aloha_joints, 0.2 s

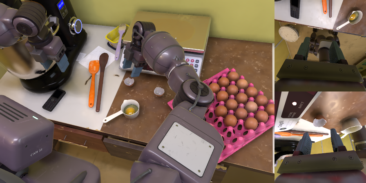R joints 95 31 -55 60 -83 97 -95, 747 -7 87, -40 30 -87, -61 -80 1, 52. L joints 109 73 -58 125 106 -98 80, 559 159 286, 0 0 -100, 0 -100 0, 52. Torso joints 128. Camera 150 -321 818, 54 28 -80, 30 -95 -13
[1.908, 1.271, -1.021, 2.184, 1.843, -1.712, 1.388, 0.55, 1.657, 0.540, -0.953, 1.055, -1.440, 1.687, -1.651, 0.55, 0.128]

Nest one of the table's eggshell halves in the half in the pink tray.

[1.908, 1.270, -1.021, 2.184, 1.842, -1.712, 1.388, 0.55, 1.650, 0.536, -0.955, 1.057, -1.444, 1.679, -1.651, 0.55, 0.128]
